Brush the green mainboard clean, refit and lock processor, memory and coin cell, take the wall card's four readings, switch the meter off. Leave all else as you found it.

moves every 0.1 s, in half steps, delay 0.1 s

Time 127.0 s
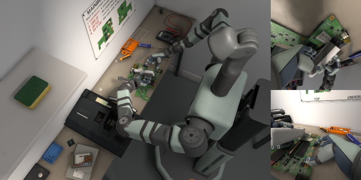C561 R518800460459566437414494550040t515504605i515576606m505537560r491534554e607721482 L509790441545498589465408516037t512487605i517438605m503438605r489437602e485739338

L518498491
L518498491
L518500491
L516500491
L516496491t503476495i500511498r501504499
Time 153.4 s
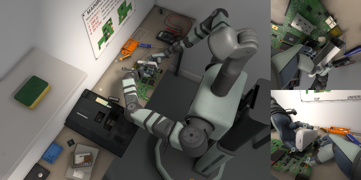C561 R518800460459566437414494551040t515504605i515576606m505537560r491534554e607721482 L514789457545498589465407516037t512487605i517438605m504438605r489437603e493738354

L518502491
L520502490
L518496491
L514478492
L509458494
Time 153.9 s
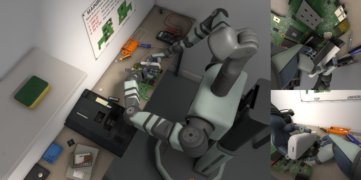C561 R518800460459566437414494551040t515504605i515576606m505537560r491534554e607721482 L519789455545498589465408516037t513487605i517438605m504438605r489437603e492741351

L505452497t502474494r500504499
L501460498
L499476498
hold
hold
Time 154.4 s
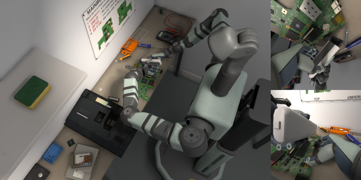C561 R518800460459566437414494551040t515504605i515576606m505537560r491534554e607721482 L520780454545499589465408516037t514487605i517438605m504438605r489438602e489737349

Lt501475494m500508498
L498498501499500498500
L479494508495498491500
L461492517491496484500
L450496522491496482500t500476494
L453504519491496482500
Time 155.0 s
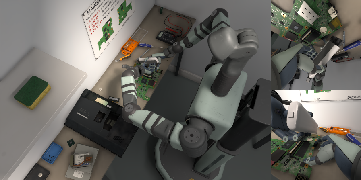C561 R518800460459566437414494551040t515504605i515576606m505537560r491534554e607721482 L514779457543499590458412519037t514487605i517438605m504438605r489438602e491736352

L470518510
L490532503
L505532497500500500500
L511522493t499476494
L514512490
